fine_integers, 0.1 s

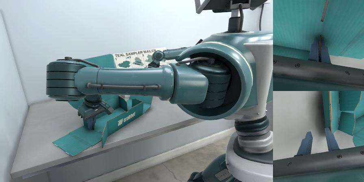R 482 -198 76, 15 51 -85, 2 85 52, 32. L 539 173 20, 32 -5 -94, 13 99 -1, 2. Base. Camera -53 646 421, 54 -77 -33, -83 -56 -7
48206,-19790,7593,873,28858,8047,3236,53882,17348,2046,1766,28026,-390,244,0,0,0

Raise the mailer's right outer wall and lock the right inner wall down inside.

48447,-18350,8245,588,28157,8787,4051,53657,17427,241,1814,28260,-462,0,-3,-4,-1
